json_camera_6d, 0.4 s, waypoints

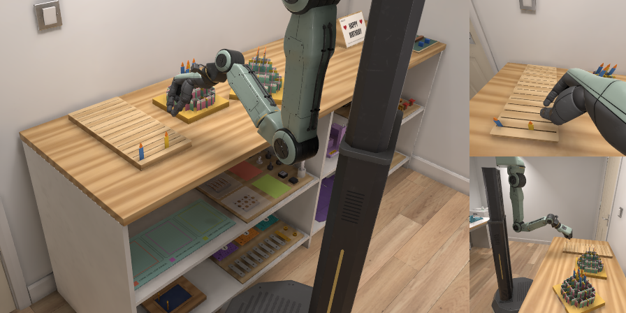R -201 -153 1585, -46 85 26, -54 -50 67, 0, tips 19 44 149, 21 69 150, 8 52 90, -13 48 80. Base. Camera 914, 4 -83 -56
{"arm": {"position": [-0.201, -0.153, 1.585], "rotation": [-0.703, -0.168, -0.691, -0.543, -0.501, 0.674], "gripper": 0.000, "thumb": [0.019, 0.044, 0.149], "index": [0.021, 0.069, 0.150], "middle": [0.008, 0.052, 0.090], "ring": [-0.013, 0.048, 0.080]}, "base": [0.000, 0.000, 0.000]}

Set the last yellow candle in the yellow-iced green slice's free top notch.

{"arm": {"position": [-0.205, -0.113, 1.584], "rotation": [-0.704, -0.179, -0.687, -0.535, -0.501, 0.680], "gripper": 0.000, "thumb": [0.020, 0.044, 0.149], "index": [0.021, 0.069, 0.150], "middle": [0.008, 0.052, 0.090], "ring": [-0.013, 0.048, 0.080]}, "base": [0.000, 0.000, 0.000]}
